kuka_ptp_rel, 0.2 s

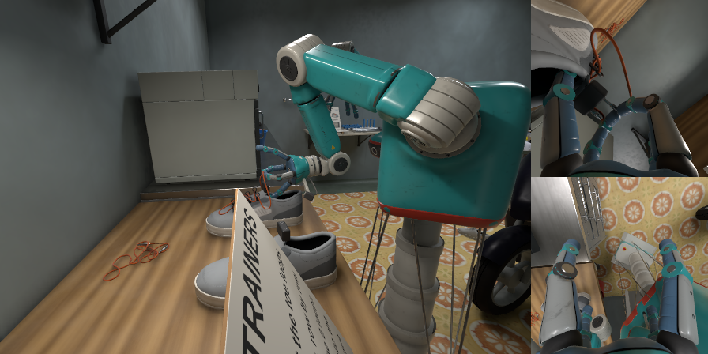R joints 104 70 -62 127 123 -98 -76, 302 -201 284, 1 0 -100, -94 34 -1, 126, tips 0 -73 123, 73 0 123, 0 72 123, -72 0 123. L joints 121 11 -131 128 -110 110 -90, 411 221 154, 77 64 -9, -64 77 -1, 0, tips 0 5 111, 76 0 122, 0 -7 111, -76 0 121. Torso joints 458. Base. Camera 100 817 364, 43 -85 -30, -89 -45 -3

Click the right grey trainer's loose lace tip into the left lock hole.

L: PTP_REL {A1 0.22, A2 0.14, A3 0.10, A4 0.16, A5 0.07, A6 -0.01, A7 -0.10}
